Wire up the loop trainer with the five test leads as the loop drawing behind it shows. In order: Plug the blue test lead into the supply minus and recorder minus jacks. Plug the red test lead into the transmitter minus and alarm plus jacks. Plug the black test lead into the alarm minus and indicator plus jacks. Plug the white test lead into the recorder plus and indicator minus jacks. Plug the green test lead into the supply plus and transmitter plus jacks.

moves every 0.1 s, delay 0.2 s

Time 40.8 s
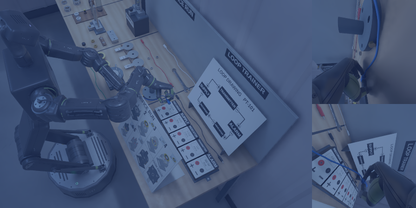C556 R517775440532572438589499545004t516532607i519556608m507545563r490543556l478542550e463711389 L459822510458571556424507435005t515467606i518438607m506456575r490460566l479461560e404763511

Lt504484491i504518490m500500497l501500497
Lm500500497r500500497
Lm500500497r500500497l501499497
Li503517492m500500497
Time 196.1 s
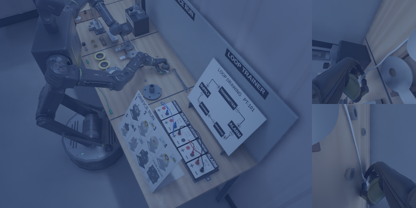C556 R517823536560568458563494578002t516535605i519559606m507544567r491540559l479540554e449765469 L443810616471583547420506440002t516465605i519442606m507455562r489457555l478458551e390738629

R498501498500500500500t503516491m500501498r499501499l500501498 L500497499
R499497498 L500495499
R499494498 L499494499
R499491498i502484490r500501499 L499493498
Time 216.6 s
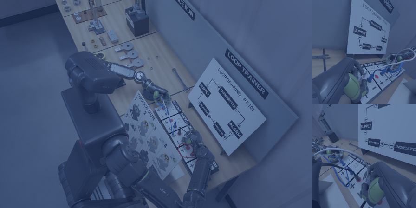C556 R535805406431563536554512583003t515535606i519558608m507546562r490544556l478542551e529758299 L512804456522549416403506479002t516466607i519443607m507455562r490457556l478458551e406765502

R499502500
R500503500m500500501l501500501
hold
hold
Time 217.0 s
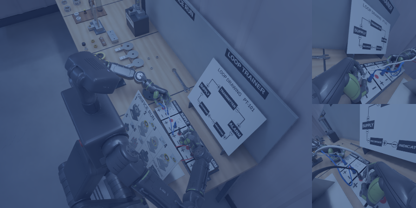C556 R533806406431563536554512583002t516535606i524557608m507546561r490544555l478542550e529757298 L512804456522549416403506479002t516466607i519443607m507455562r490457556l478458551e406766502

hold
R499496500t504511495i496489492r500500501
R500494499
R507495495
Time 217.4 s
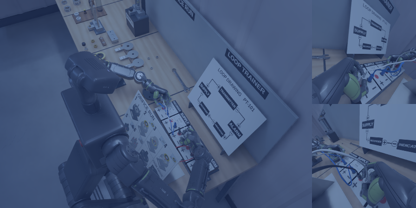C556 R533807406431563536554512583001t515535606i525556607m507546562r490544555l478542550e529758299 L512804456522549416403506479002t516466607i519443607m507455562r490457556l478458551e406766502

R513497492
R510500494
R503502498
R500503500t504512494
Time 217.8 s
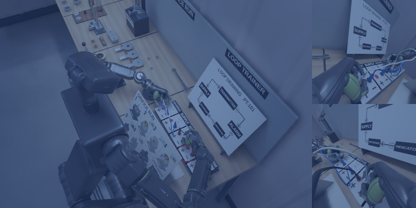C556 R536805405431563536554512583002t516535606i522557608m507546562r490544556l478542551e529757298 L512804456522549416403506479002t516466607i519443607m507455562r490457556l478458551e406766502

R499502500
hold
hold
hold
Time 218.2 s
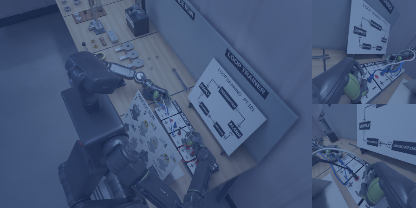C556 R537806404431563536554512583002t517535606i522557608m507546562r490544556l478542551e529757298 L512804456522549416403506479002t516466607i519443607m507455562r490457556l478458551e406766502

R500498500502498497500
R501496499503496495500
R502497499503495494500
R502499499503495494500
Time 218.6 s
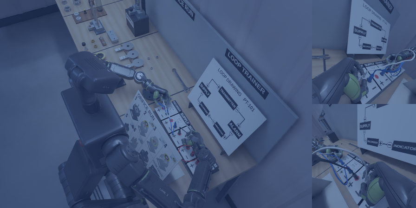C556 R537806404431563536553510584002t518534606i522557608m507546562r490544556l478542551e529758298 L512804456522549416403506479002t516466607i519443607m507455562r490457556l478458551e406766502

R500500500502497496500
R499501500
R498502501
R498502501
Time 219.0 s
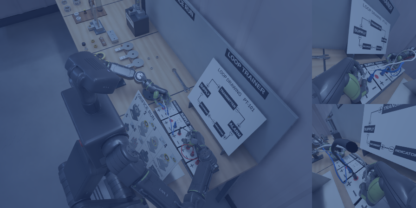C556 R538806404434567534549503587002t518534606i522557608m507546562r490544556l478542551e529758298 L512804456522549416403506479002t516466607i519443607m507455562r490457556l478458551e406766502

R497501501t503513494i500486491
R496500501
R495500502i501487492
R495500502i503489493
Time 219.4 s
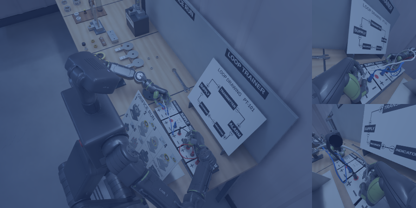C556 R538807404434567534549503587003t518534607i521557608m507546562r490544556l478542551e529759299 L512804456522549416403506479002t516466607i519443607m507455562r490457556l478458551e406766502

R495500502t501516491i503487491
R495500502t502518490i503484489
R496499502t502520489i500482487
R497500502t503522486i503480485
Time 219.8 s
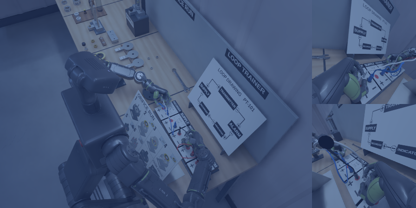C556 R536807405434567534549503587002t519534607i523557607m507546562r490544556l478542551e529759299 L512804456522549416403506479002t516466607i519443607m507455562r490457556l478458551e406766502

Rt503525484i505479484
Rt503526482i506478483
hold
hold
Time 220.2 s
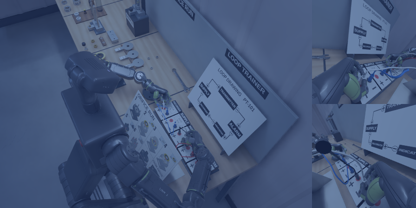C556 R536807406434567534549503587003t519534607i519557607m507546562r490544556l478542551e529759299 L512804456522549416403506479002t516466607i519443607m507455562r490457556l478458551e406766502

hold
R497502500
R497503499
hold
hold
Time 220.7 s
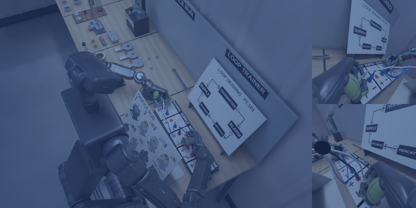C556 R536807406434567535549503587003t519534607i518557607m507546562r490544556l478542551e529759299 L512804456522549416403506479002t516466607i519443607m507455562r490457556l478458551e406766502

hold
R496502499
R495501499
R495501498
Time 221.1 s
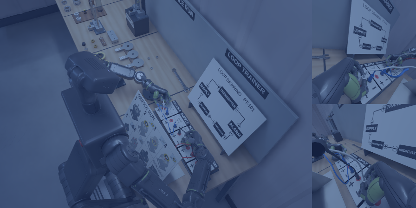C556 R536807406435567535549502587003t519534607i518557607m507546562r490544556l478542551e529759299 L512804456522549416403506479002t516466607i519443607m507455562r490457556l478458551e406766502

R494501498t502526482
hold
hold
hold
